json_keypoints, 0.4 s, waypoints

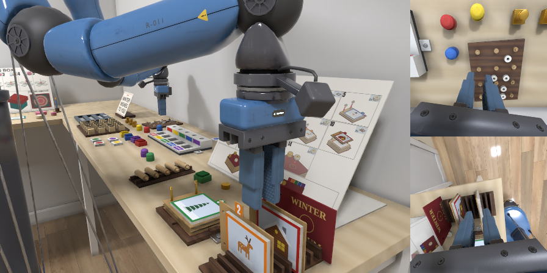R 637 -318 146, 0 0 -100, -75 -66 0, 19. L 194 629 69, 0 -1 -100, -50 87 -1, 19. Base. Camera 632 -674 317, -18 95 -26, 98 18 -2
{"right": {"points": [636.8, -318.2, 266.1, 651.9, -305.3, 146.1, 622.5, -331.0, 146.0]}, "left": {"points": [194.3, 630.4, 189.0, 184.6, 645.8, 68.7, 204.3, 611.6, 69.2]}, "base": [0.0, 0.0, 0.000]}

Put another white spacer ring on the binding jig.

{"right": {"points": [637.0, -318.4, 265.9, 652.0, -305.5, 146.0, 622.6, -331.2, 145.9]}, "left": {"points": [180.1, 664.0, 166.3, 167.9, 680.0, 46.3, 192.0, 648.8, 46.2]}, "base": [0.0, -0.1, 0.000]}
